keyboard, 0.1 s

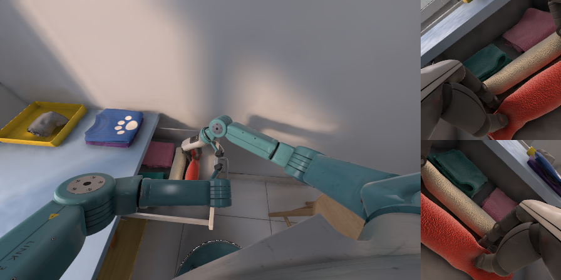R -84 585 325, -9 99 -6, -100 -8 5, 7, tips 15 28 125, 24 49 125, 5 51 127. L -94 585 176, -7 98 17, 99 8 -8, 5, tips 16 -28 124, 20 -49 125, 5 -48 126. Base. Head -20 54. Camera 1206, 0 81 58, 100 0 0

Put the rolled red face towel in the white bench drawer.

R> x7 L> x5
